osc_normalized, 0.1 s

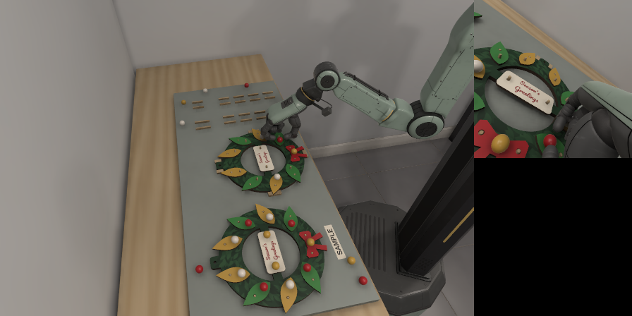R 530 105 897, 2 1 -100, 94 35 3, 12, tips 23 34 128, 23 79 130, 8 52 87, -13 48 78. Base. Camera 410 901 1636, 23 -65 -72, -95 -30 -3

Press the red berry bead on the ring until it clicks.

[0.023, 0.012, 0.033, 0.006, -0.013, 0.000, 0.79, 0.000, 0.000, 0.000, 0.000, 0.000, 0.000, 0.000, 0.000, 0.000, 0.000, 0.000, 0.000, 0.000, 0.000, 0.000]
